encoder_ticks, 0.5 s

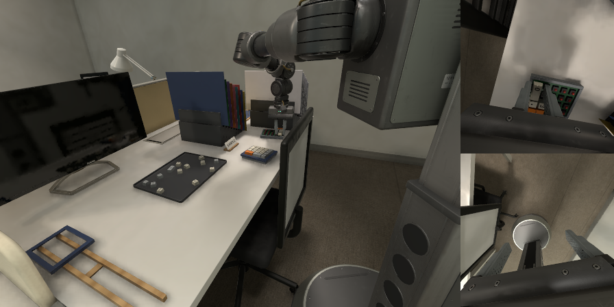R joints 124 25 -103 141 -67 21 -153, 351 -163 1034, 0 0 -100, 0 -100 0, 110. L joints 86 19 -110 75 -68 1 125, 583 193 785, 0 0 -100, 37 93 0, 25. Torso joints 710. Camera -436 486 1184, 90 -4 -43, -7 -100 -6
3460,2334,876,3656,1287,2284,305,110,3022,2264,795,2902,1275,2063,3474,25,710

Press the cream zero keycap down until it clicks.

3460,2334,877,3656,1287,2284,305,110,3034,2265,801,2907,1263,2070,3477,23,710
